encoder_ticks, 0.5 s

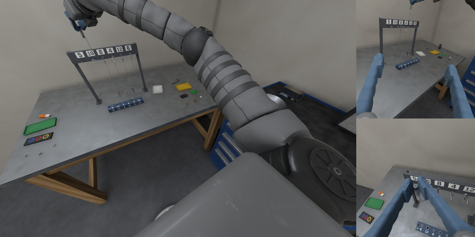R joints 104 14 -77 59 79 -62 -131, 837 -22 470, 85 31 -42, 34 -94 0, 8. L joints 14 40 26 117 -102 85 -57, 513 317 323, 61 -79 -9, -79 -61 0, 124. Camera 87 -42 566, 58 -36 -73, -53 -85 0
3232,2211,1177,2719,2947,1341,553,8,2209,2508,2342,3375,893,3016,1401,124

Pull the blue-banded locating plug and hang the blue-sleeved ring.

3190,2265,1096,2967,2887,1206,863,0,2209,2508,2341,3375,892,3015,1402,124
